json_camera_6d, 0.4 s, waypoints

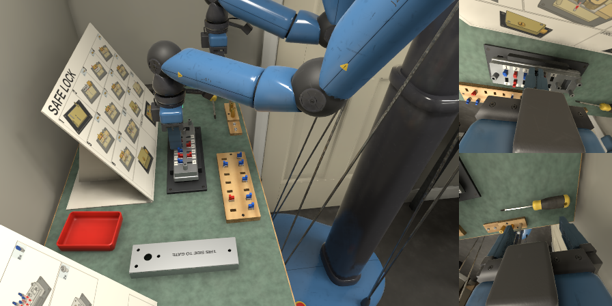R -39 -258 978, -2 74 67, -13 -66 74, 94. L -136 -26 797, -2 74 67, -13 -66 74, 5. Base. Camera 575, 2 -74 -67
{"right": {"position": [-0.039, -0.258, 0.978], "rotation": [-0.991, 0.072, -0.112, -0.131, -0.664, 0.736], "gripper": 0.094}, "left": {"position": [-0.136, -0.026, 0.797], "rotation": [-0.991, 0.072, -0.111, -0.131, -0.664, 0.736], "gripper": 0.005}, "base": [0.000, 0.000, 0.000]}

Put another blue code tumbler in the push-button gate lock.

{"right": {"position": [-0.039, -0.258, 0.978], "rotation": [-0.991, 0.072, -0.111, -0.131, -0.664, 0.736], "gripper": 0.094}, "left": {"position": [-0.136, -0.025, 0.798], "rotation": [-0.991, 0.073, -0.111, -0.131, -0.664, 0.736], "gripper": 0.020}, "base": [0.000, 0.000, 0.000]}
